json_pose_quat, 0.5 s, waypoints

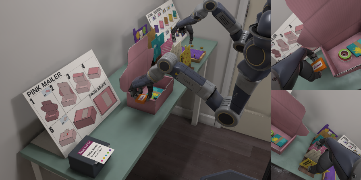R 493 -237 243, 0 0 -100, 100 1 0, 74, tips 15 2 124, 24 91 125, 6 91 126, -10 41 66, -21 39 59. L 527 158 112, 0 0 -100, -100 -6 0, 40, tips 15 -19 124, 24 -73 126, 6 -73 125, -10 -41 57, -22 -42 52. Base. Camera 75 1045 815, 40 -73 -56, -88 -48 -1
{"right": {"position": [0.493, -0.237, 0.243], "rotation": [0.001, -0.704, -0.710, 0.002], "gripper": 0.074, "thumb": [0.015, 0.002, 0.124], "index": [0.024, 0.091, 0.125], "middle": [0.006, 0.091, 0.126], "ring": [-0.010, 0.041, 0.066], "little": [-0.021, 0.039, 0.059]}, "left": {"position": [0.527, 0.158, 0.112], "rotation": [0.001, -0.730, 0.684, -0.003], "gripper": 0.040, "thumb": [0.015, -0.019, 0.124], "index": [0.024, -0.073, 0.126], "middle": [0.006, -0.073, 0.125], "ring": [-0.010, -0.041, 0.057], "little": [-0.022, -0.042, 0.052]}, "base": [0.000, 0.000, 0.000]}

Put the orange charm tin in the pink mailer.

{"right": {"middle": [0.006, 0.092, 0.126]}, "left": {"position": [0.539, 0.051, 0.122], "rotation": [0.006, -0.739, 0.673, -0.007], "gripper": 0.025, "thumb": [0.017, -0.039, 0.120], "index": [0.022, -0.062, 0.124], "middle": [0.006, -0.063, 0.122], "ring": [-0.011, -0.042, 0.056], "little": [-0.022, -0.042, 0.051]}}
